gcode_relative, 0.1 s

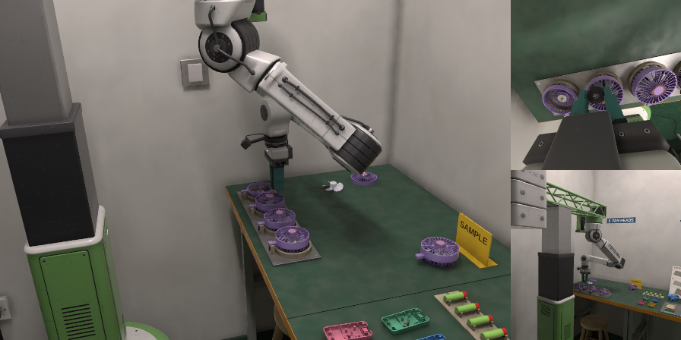R 482 181 88, 0 -1 -100, -1 -100 1, 32. Base. Camera 129 -1095 672, 20 90 -38, 97 -24 -4

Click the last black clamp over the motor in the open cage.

G91 G1 X-5.8 Y22.3 Z-3.0 A0.0 B0.0 C0.0 S18.9
